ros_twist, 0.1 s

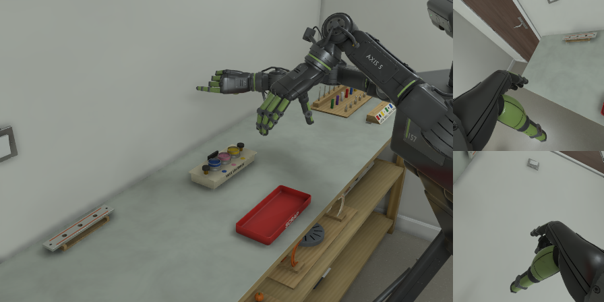R 527 -538 331, 44 -86 -27, 89 39 22, 72, tips 15 -12 123, 16 105 124, 6 44 75, -10 40 66, -21 39 60. L 534 44 451, 0 0 -100, -100 0 0, 96, tips 15 12 123, 21 -106 124, 4 -106 125, -13 -107 122, -28 -104 102. Base. Camera 964 929 885, -28 -84 -46, -95 31 0

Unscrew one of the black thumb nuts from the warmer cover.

right_twist: {linear: {x: -0.141, y: -0.104, z: -0.175}, angular: {x: 1.62, y: -0.28, z: -1.20}}
right_gripper: {position: 0.071}
right_thumb: {thumb_x: 0.000, thumb_y: 0.000, thumb_z: 0.000}
right_index: {index_x: 0.000, index_y: 0.000, index_z: 0.000}
right_middle: {middle_x: 0.000, middle_y: 0.000, middle_z: 0.000}
right_ring: {ring_x: 0.000, ring_y: 0.000, ring_z: 0.000}
right_little: {little_x: 0.000, little_y: 0.000, little_z: 0.000}
left_twist: {linear: {x: 0.000, y: 0.000, z: 0.000}, angular: {x: 0.00, y: 0.00, z: 0.00}}
left_gripper: {position: 0.096}
left_thumb: {thumb_x: 0.000, thumb_y: 0.000, thumb_z: 0.000}
left_index: {index_x: 0.000, index_y: 0.000, index_z: 0.000}
left_middle: {middle_x: 0.000, middle_y: 0.000, middle_z: 0.000}
left_ring: {ring_x: 0.000, ring_y: 0.000, ring_z: 0.000}
left_little: {little_x: 0.000, little_y: 0.000, little_z: 0.000}
cmd_vel: {linear: {x: 0.000, y: 0.000}, angular: {z: 0.00}}
